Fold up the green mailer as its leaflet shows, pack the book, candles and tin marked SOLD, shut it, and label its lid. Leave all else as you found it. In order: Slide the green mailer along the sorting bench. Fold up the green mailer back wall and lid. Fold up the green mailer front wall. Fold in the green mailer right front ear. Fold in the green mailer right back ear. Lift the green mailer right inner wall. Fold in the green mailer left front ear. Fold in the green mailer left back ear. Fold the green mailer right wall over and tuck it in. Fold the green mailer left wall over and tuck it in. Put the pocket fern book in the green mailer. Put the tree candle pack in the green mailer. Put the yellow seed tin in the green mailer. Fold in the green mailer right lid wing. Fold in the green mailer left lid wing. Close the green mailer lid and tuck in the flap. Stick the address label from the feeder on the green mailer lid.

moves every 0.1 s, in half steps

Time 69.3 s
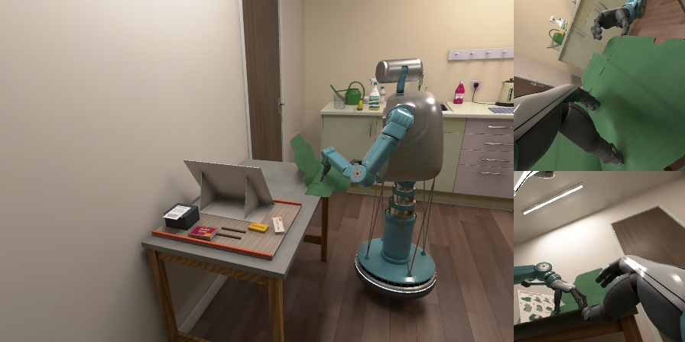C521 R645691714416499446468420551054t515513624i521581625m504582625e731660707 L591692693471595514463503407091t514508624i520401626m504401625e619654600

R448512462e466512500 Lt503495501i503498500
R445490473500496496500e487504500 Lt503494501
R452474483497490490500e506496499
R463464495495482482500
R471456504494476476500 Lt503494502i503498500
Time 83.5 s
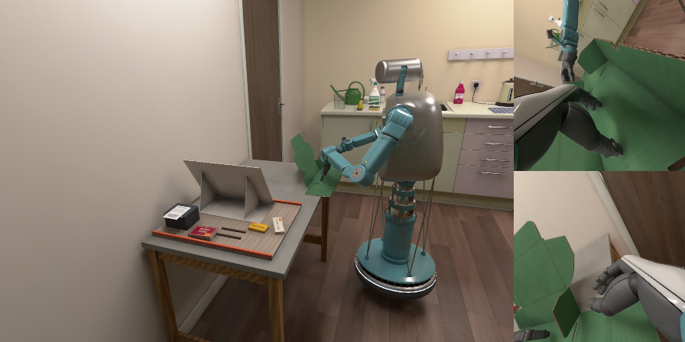C521 R601682748447529420420513558017t515530624i521563625m504563625e715644771 L590691694471595514463502407081t518500626i523407627m504401625e619654600

Lt503494501i500502500
Lt502495501i499500500
R502500504 L501514497499500498500t502496501i499498500
R506498506 L502528495498500496500t501497501i499497500
R506498508 L502534492t501498500i499496499
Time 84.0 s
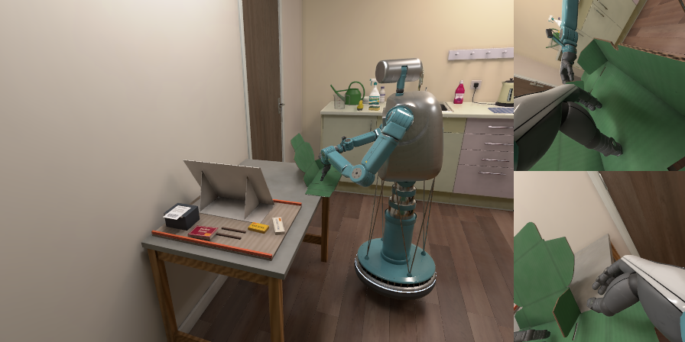C521 R602681749447529420420513558017t515530624i521563625m504563625e716644771 L591691694471595513463502407080t517499626i521407627m504401625e619654601

L500534491t501499500i500495499
L498534492t502501500i501494499
L496534493498502496500t503502500i502493499
L496532493t504503499i502494498
Lt504504499i503494498
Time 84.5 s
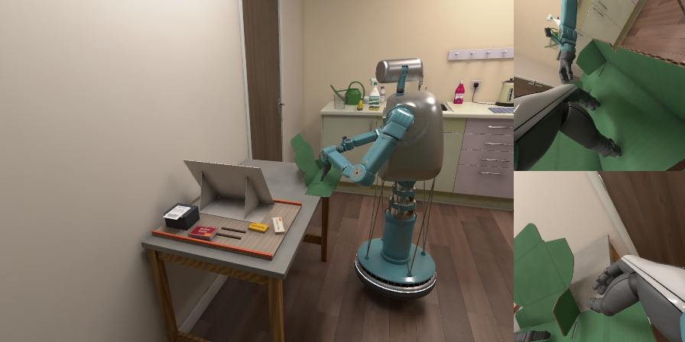C521 R603681749447529420420513558017t515530624i521563625m504563625e716643771 L591691694471595513463501407083t515499626i520403626m504401625e619654601

R518502499503498505500t500495500i500506500m500506500 Lt504505499i503495499
R556502499508494514500t500489500i500512500m500512500 Lt504505499
R586502499509494520500t500484500i500516500m500515500
R596500501510494522500t500486500i500513500m500513500 Lt505506499i502500500
R596502501511494524500i500508500
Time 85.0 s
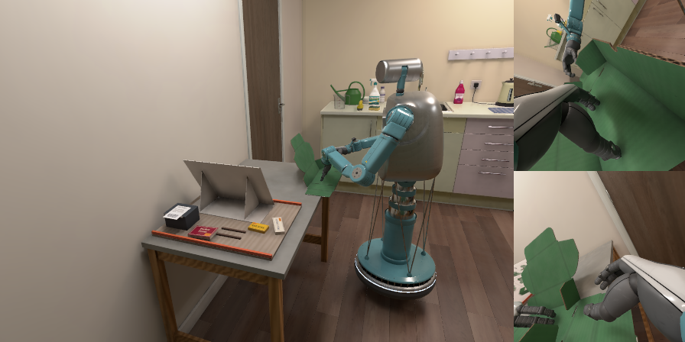C521 R619681749447527420417499555047t515516625i521578626m504577625e731649759 L591692694471595512463501407086t514501625i521398625m504401625e619654601

R596502501511492524500e562508435 Li502501500
R593508504511492524500e547506443
R585520511507492526500e524510448 Lt506505500i502502500
R573538518504494528500e492522459
R561558524501494531500e459532479 Lt506505500i501502501
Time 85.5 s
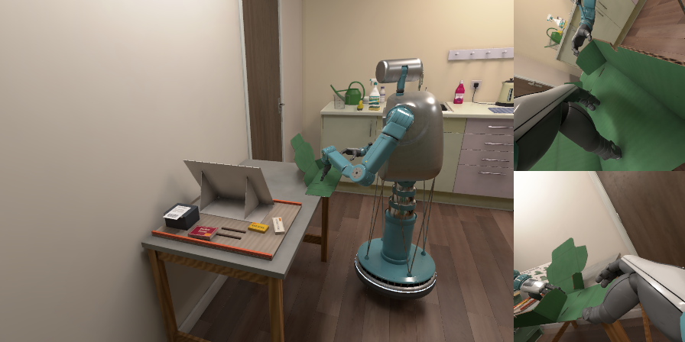C521 R643685752446521419417476549054t515512624i521581626m504581625e740652744 L591692694471595512463501407087t515501625i522399625m504401625e619654601

R539574522495496528500 Lt506506499i501503501
R508586511488498516500
R485572490488498507500 Lt507507499
R473540467 Lt507507499i501503501
R475508457 Lt507508498
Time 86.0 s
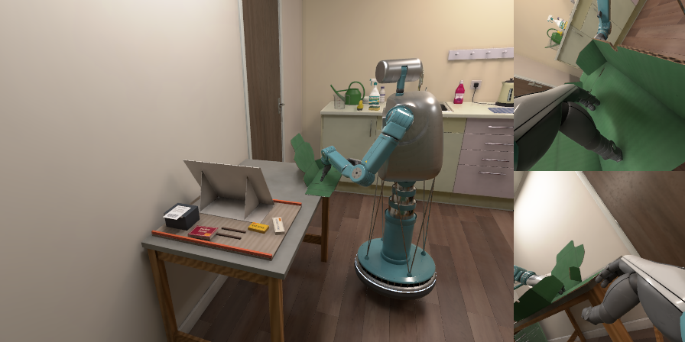C521 R646702752445507417420467550054t515512624i521581626m504581625e723660742 L591692694471595513462502407089t515504625i521399625m504401625e619654601

R478482459503498501500 Li501504501
R482462471510498506500
R488448486521498514500 Li501505501
R492444493527496520500e523490501
R489444492530494522500e515492508 Li501506502
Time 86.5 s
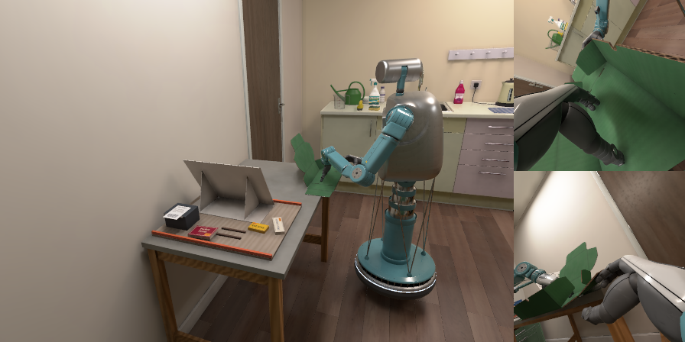C521 R642692745446513417423454543054t515512624i521581625m504581625e729659738 L591692694472595514462502408095t516509623i521398625m504401625e619654601

R484446488528492523500 Lt506500500i501507502
R481448485528492523500 Lt505498501i501508502
R476452481527490524500 Lt505496502
R473454476526490523500i501501500 Lt505495502i501509502
R469458471527488522500 Lt505494502i501510502
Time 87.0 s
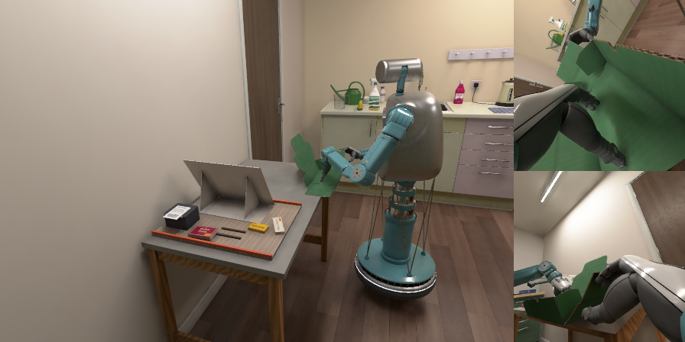C521 R638678741448523418433429522053t515512624i521580625m504581625e729659739 L591692694472595514462503408096t516511623i521398625m504401625e619654601

R465460469527488522500 Lt502495502i501507502
R463464465527488522500i500502500 Lt500491502i500506501m500502500
R461468462527490522500 Lt500489503i500507502m500503501
R459472458528490519500e474504511 Lt500485503i500511502m500504500
R458478456531488515500i500502500 Lt501485503
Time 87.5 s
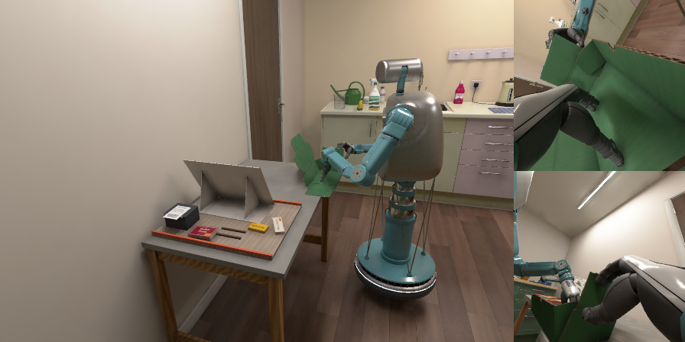C521 R629669731451535420448415495054t515512624i521581625m504581625e723660741 L591692693472595514462502407093t514509624i520397625m504403625e619654600

R465484455530488513500i500502500 Lt501487503i501511503m500502500
R471486454528490510500 Lt501487502i501510502
R498490458520492507500 Lt501489502i501509502m500499500
R535492468509496504500 Lt501491502
R559494475 Lt501491502i501508502m500498500
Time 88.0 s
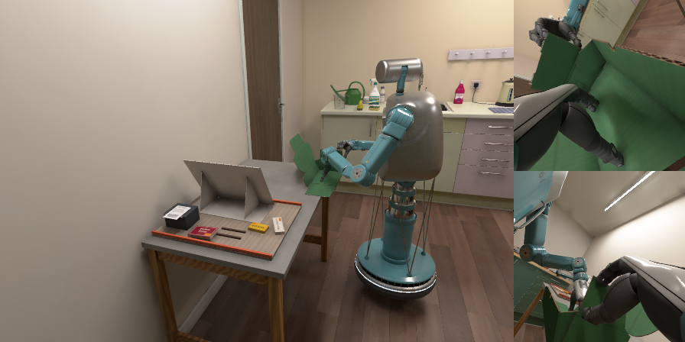C521 R625666720454547425457414473055t515512624i521582625m504581625e723660741 L591692693472595513463502407093t514509624i520397624m504405625e619654600

R564494479 Lt501493502i501507502
R549496485 Lt501494501i501506501m500498500
R525498491i500499500
R507500496 Lt501493501
hold
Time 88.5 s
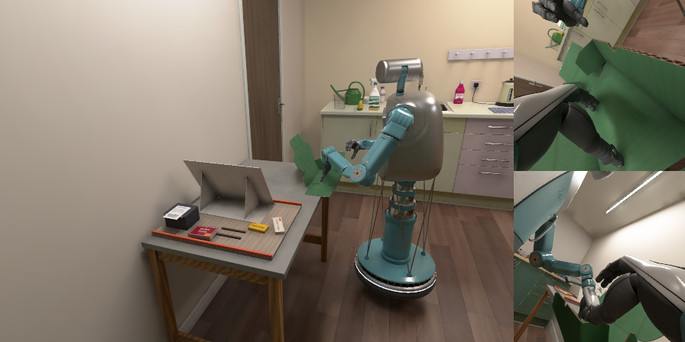C521 R638664716453547425457414473055t515512624i521582625m504581625e734657737 L592692693472595513463502407095t514510623i520397624m504402625e619654600

Lt501493502
Lt502494502i502506502
Li502505502m500499500
R496480502t500495500i500505500m500506500 L494512494t501488502i501510502m500504500
R493440504t500489500i500511500m500512500e507490526 L494484494t502477503i501517503m500508500
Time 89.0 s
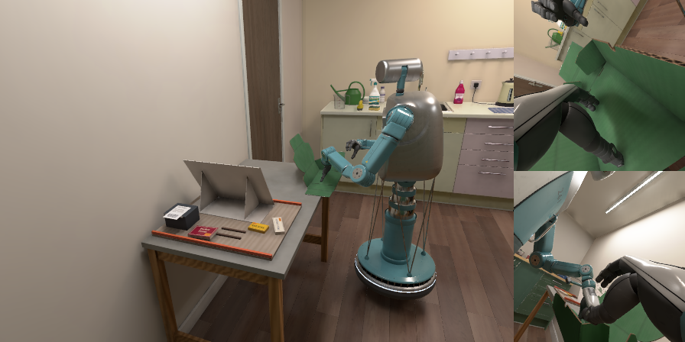C521 R638663716454547425457414473056t515511624i521582625m504582625e734657738 L591692693472595513463501407094t514508624i520397624m504402625e619654600

R486424503504500498500t500484500i500515500m500516500e500488538 L494452489t502466502i501525503m500512500
R478440501512498498500t500487500i500512500m500513500e485490540 L495420482t502470499i500520501m500510500
R471468497521498498500i500507500e474492544 L494410472t501479497i500514499m500509500
R467490497528498496500 L495414469500498500500t499505498i500488498m500501500
R478502498521498498500 L498450479i501490498m500505500
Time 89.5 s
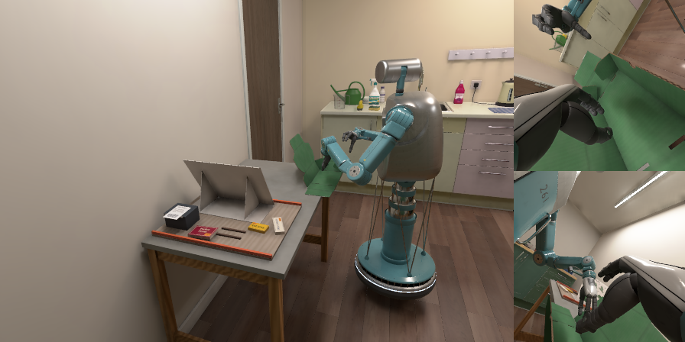C521 R632651716456558432455420460089t515495625i521599626m504599625e730655749 L590673687472595513463501407038t516472624i521422626m504417625e613650597

R493502499 L499482494i500497499m500505500
Li500507500
Li500505500m500504500
R500500500 L500500500i500505500m500502500
R499500498502500499500 L499494498t501491499i500504499m500502499
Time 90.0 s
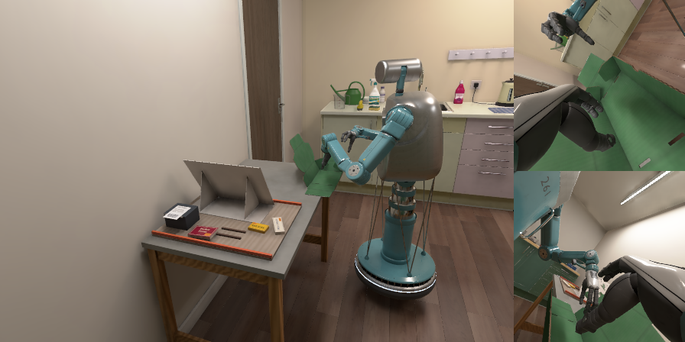C521 R631651716457561434456422457090t515495625i521599626m504599625e729654751 L590671687472595512463501407048t515484624i521420625m504422625e612649596

R497500499506500499500 L500488496t500501500i500501500m500501500
R485506497517498498500 L502482487502496495500t500502500i500501500
R469512494528496496500 L507478476506490486500m500499501
R460516494536496494500 L509484470510486476500
R458518493537498494500 L511490469513484473500
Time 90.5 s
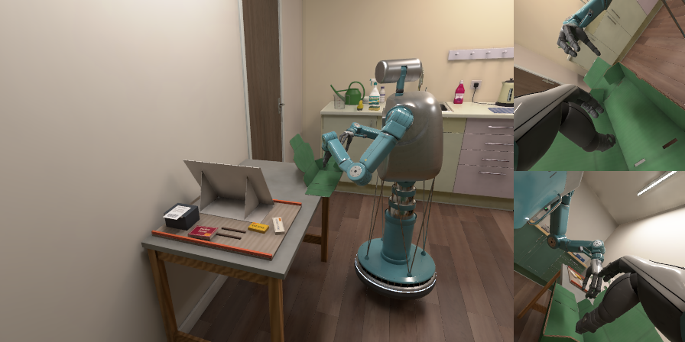C521 R626653716459571443455430445090t515495625i521599626m504599625e722652758 L591666683478597514468507406046t515484624i521423625m504423625e613649592

R458518493537498494500 L512496468513482470500
R458518493537496494500 L516500466512482468500
R460518492538496495500 L516504466512482468500
R460520492538496495500 L516504466513482470500
R460520492537496494500 L517502468512482471500
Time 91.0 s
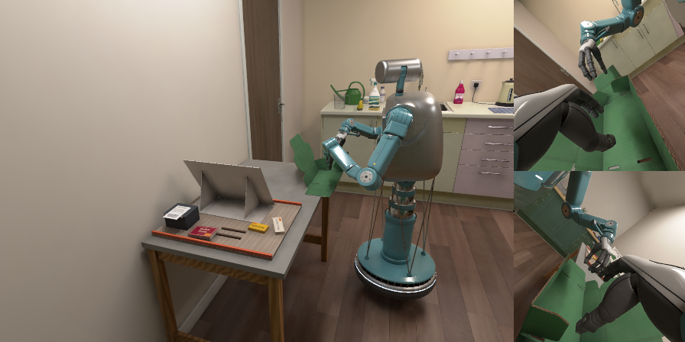C521 R614660714465590474454459421090t515495625i521599626m504599625e704650765 L597666674504596526491527404046t515484624i521423625m504422626e622651581

R460520492537496494500 L516504466511482469500
R459520490538496495500 L516504466513484470500
R460520490538496495500 L518504465513484470500
R462524484534496495500 L518504465513482470500
R458532477528496494500 L518504465512482468500e555504471
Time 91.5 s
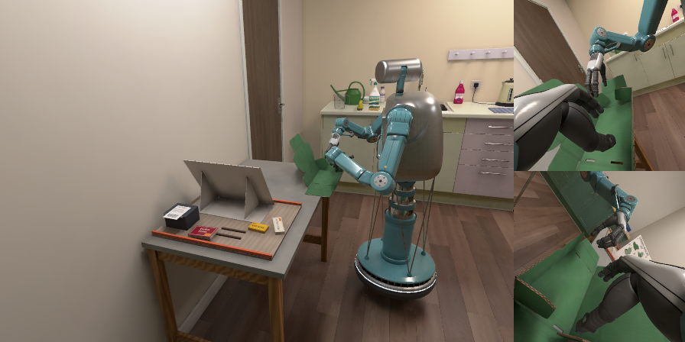C521 R605665713470595502456488411090t515495625i521599626m504599625e684649763 L602666666523589538512537408046t515484624i521423625m504422626e634652571

R459542465519498497500 L517504468512482468500
R460550456 L517506468513482470500
R472540461 L518506465512482471500
R486522478 L520506465511484469500
R495508491 L519504467512484468500
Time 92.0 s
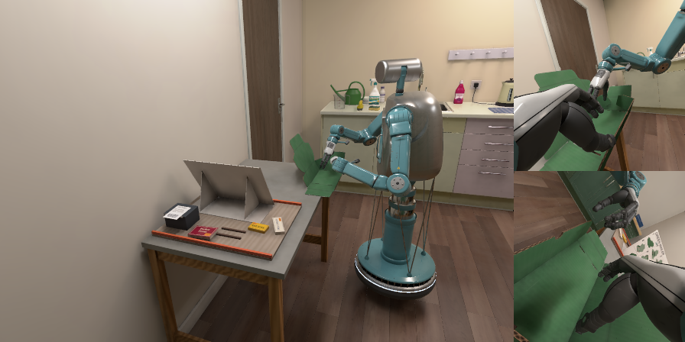C521 R595676704472595513457499410090t515495625i521599626m504599625e676651754 L608667657540573555541540418046t515484624i521423625m504422626e649652564

R499502498 L519506467513482470500
L519506467512482471500
L520506466513482470500
L520508469513482470500
L521512471512482468500
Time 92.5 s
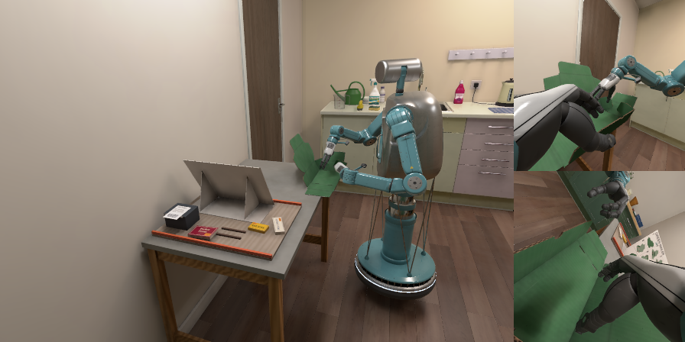C521 R595676704471595512457499410090t515495625i521599626m504599625e676651754 L613667649547552571564535432046t515484624i521423625m504422626e665650561

L522520470511484469500
L527530470508484468500
L530546472504484469500
L531558477502484470500
L524548485502488478500
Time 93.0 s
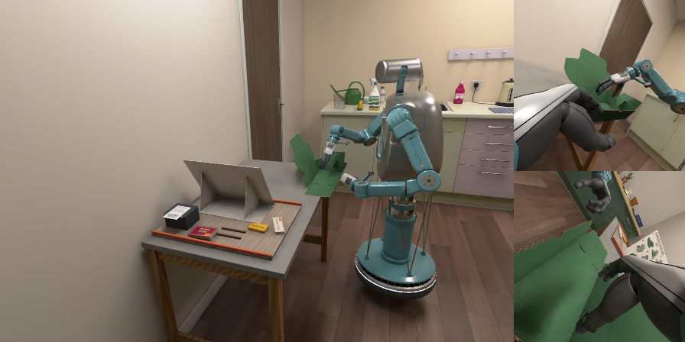C521 R595676704471595512457499410090t515495625i521599626m504599625e676651754 L620675642548535581581520444046t515484624i521423625m504422626e680648562

L512528493501496488500
L504510498
L500502500
L502500499498500501500
hold
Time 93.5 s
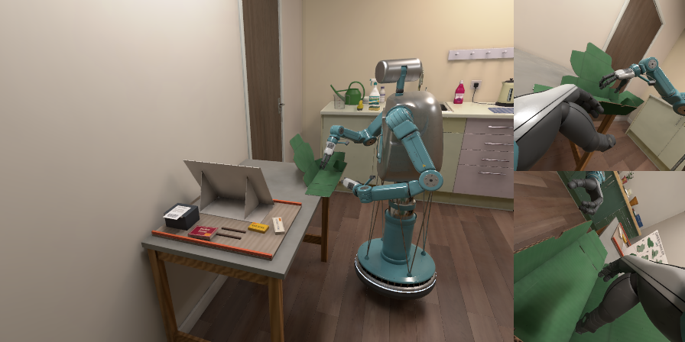C521 R595676704471595512457499410090t515495625i521599626m504599625e676651754 L622680641547531583584513447046t515484624i521423625m504422626e682648563

L500500500
hold
hold
R502498499
hold
hold
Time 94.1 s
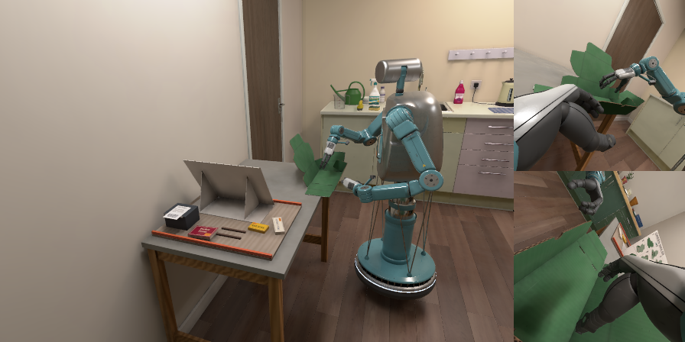C521 R595676704471595512457499410090t515495625i521599626m504599625e676651754 L622680641547531583584513447046t515484624i521423625m504422626e682648563

R500538500
R500572500499500498500e523520483
R500572500
R500550500
R500534500
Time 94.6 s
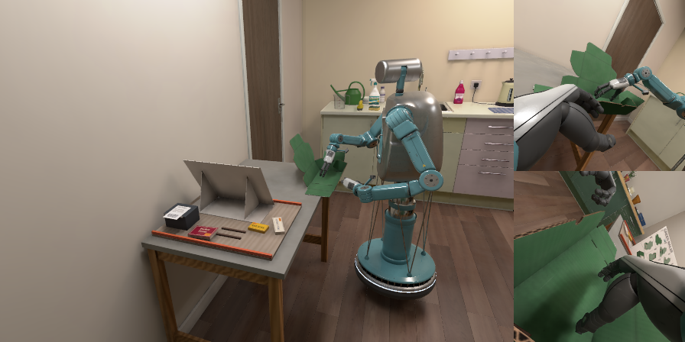C521 R595690704472595512457499410090t515495625i521599626m504599625e680654751 L622680641547531583584513447046t515484624i521423625m504422626e682648563

R500526500 L498502501501498497500
R500524500 L487512500499494485500
R503526501 L472522504496492475500
R501526502t501500500 L456520515496494480500
R502526504 L443512529499496489500
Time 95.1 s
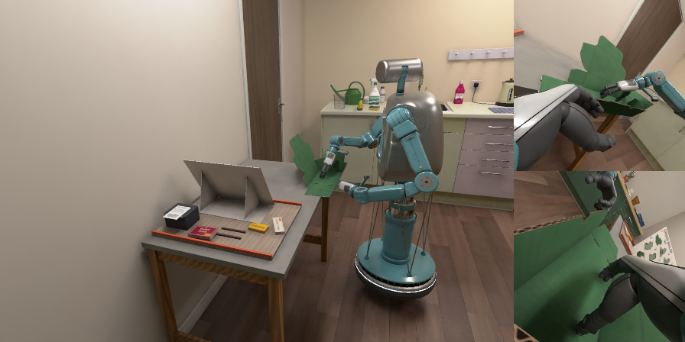C521 R595692703471595511457497410090t513493624i520598626m504599625e681655750 L616683643547526584587501451046t515484624i521423625m504422626e677650563

Ri502502499 L438504540
Rt503502500 L444500548
L460500556m500500499
Rt504502501i503503500 L478500564
Rt504503501 L501500565
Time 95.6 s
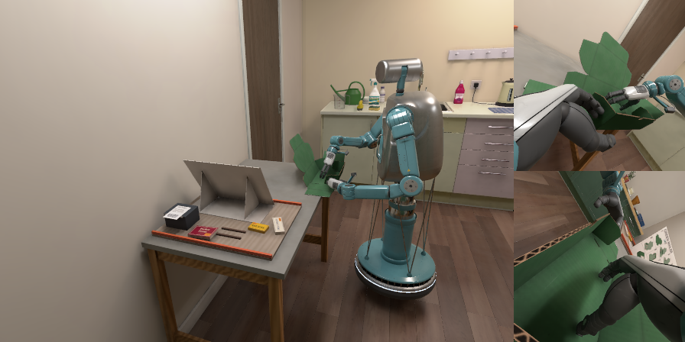C521 R595692703471595511457497410091t513493624i520598625m504599625e681655750 L605683657547525585587500452045t515484624i521425625m504423625e665657570

Rt505503501 L516500559i500497500
Ri503503500 L515500537i501497501
Rt505503501 L506500515
Ri503503499 Lm500500501
Li500501500
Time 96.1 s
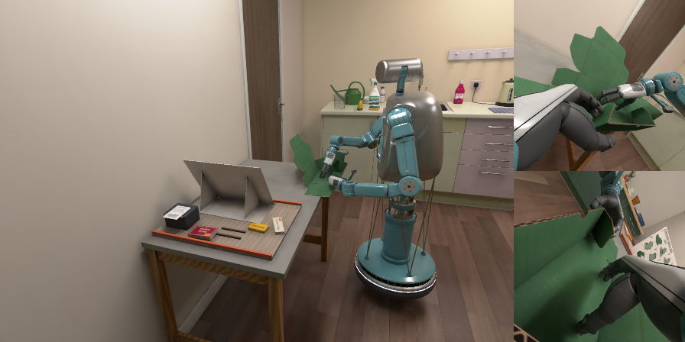C521 R595692703471595512457498410091t514493624i521600625m504599625e681655750 L608683663547526585588500452047t515484624i522422626m504423625e665658573

Rt505503501i503502499
hold
Rt506504501i503502500 L498502501
L498504501
Ri503501500
Ri503501500
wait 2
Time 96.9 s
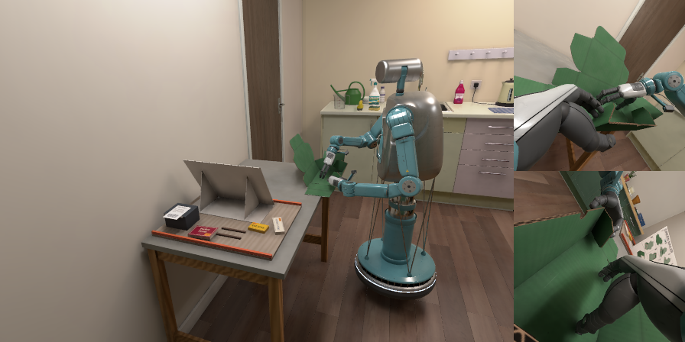C521 R595692704471595512457498410091t515494624i521600625m504599625e680655750 L608684663547526585588500452046t515484624i522423626m504422625e665658574

L497500511500504500500t500495501i500506500
L496500518500508500500t500489501i500512500
Ri503500500 L496502522499508498500t500488500i500513500
Rt506505501 L496502522499508498500t500493500i500503500
L494500523500508500500t500496498i499502498m500503499
